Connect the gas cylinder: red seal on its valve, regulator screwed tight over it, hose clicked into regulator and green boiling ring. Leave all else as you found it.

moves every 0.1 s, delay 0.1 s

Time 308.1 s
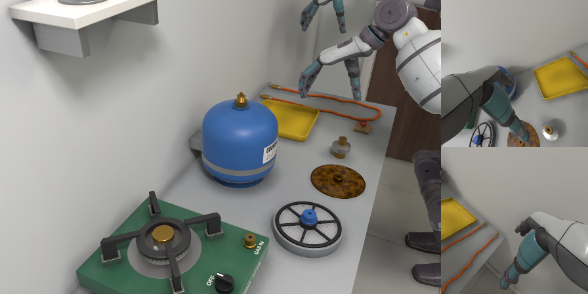C533 R598611630500600500402500522119t521486652i530630654m506630655e675592723 L578619501501600499598499479119t522514652i530370654m506370654e661625418

hold
Ri499500500m500498500
Ri497500500m500476498
Ri494500500m501446482
Ri493500499m502433454
Rm502451448
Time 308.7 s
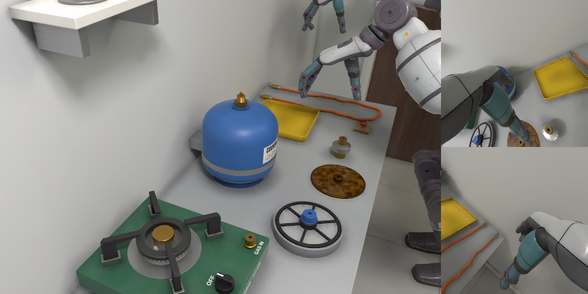C533 R598611630500600500402500522102t521486652i525629653m506589645e675592723 L578619501501600499598499479119t522514652i530370654m506370654e661625418

Rm502479463
hold
Rm501498492
Rm500500494
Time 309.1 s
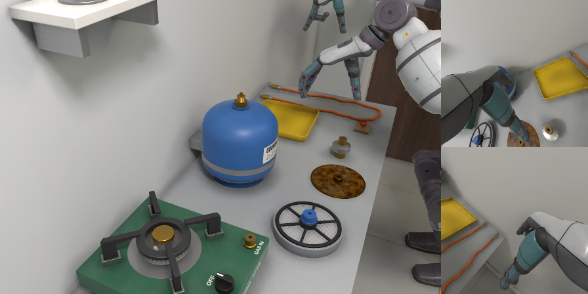C533 R598611630500600500402500522083t521486652i522625654m508555598e675592723 L578619501501600499598499479119t522514652i530370654m506370654e661625418

hold
Li501500500m501500500
Li503500500m502500500
Li503500500m503500500
Li503500500
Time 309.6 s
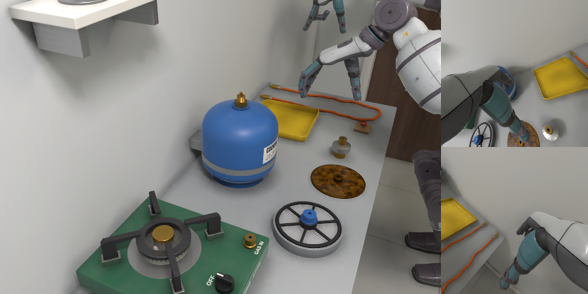C533 R598611630500600500402500522083t521486652i522625654m508555593e675592723 L578619501501600499598499479119t522514652i532371654m507370654e661625418

hold
hold
hold
R501502497i499499500 L501502500500501500500i500501500
R506512479500498500500t500503501i499496500 L506510501500504500500t500497501i500506501m500504500
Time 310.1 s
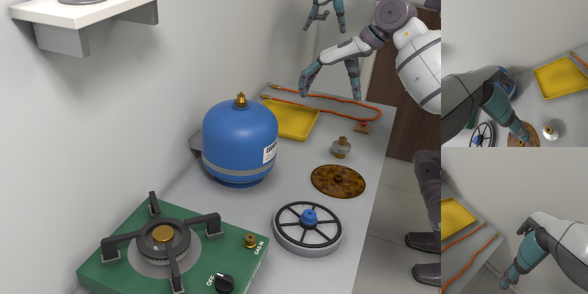C533 R598611630500600500402500522083t521486652i522624654m508555593e675592722 L578619501501600499598499478119t522514652i534371654m509370654e661625418

R512523460500497500500t500507501i500493500 L511519502500508500500t500493501i500510501m500507500
R516529447500495500500t500510501i500493499e469510477 L512523502500510500500t500490501i500511500m500510500
R516529445500495500500t500511501i500493499 L511522501501510500500t500489500i500511500m500511500
R516529446500495500500t500510500i500493499 L512521502501510500500t500490500i500510500m500511500
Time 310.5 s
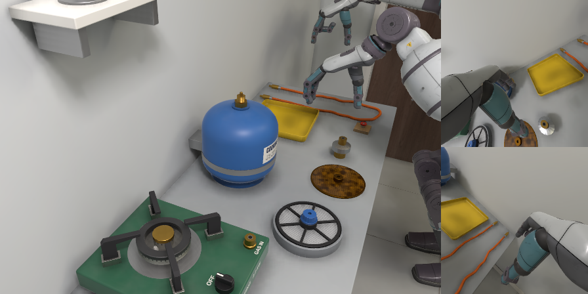C533 R602620614500600500401500517069t522495653i522615655m508555593e668595717 L581626502501600499595499468104t522505653i534383655m509378654e666626415

R517530447500496500500t500510500i500492500 L513522503500510500500t500490500i500510500m500511500
R516529448500496500500t500511500i500490496e465515465 L512523503500509500500t500489500i500511500m500511500
R516529447500496500500t500509499i501489491e465514461 L512522502500508500500t500489500i500505500m500511500
R516529447500495500500t500510493i502490485e467504462 L511521502501508500500t500495500i500505500m500505500
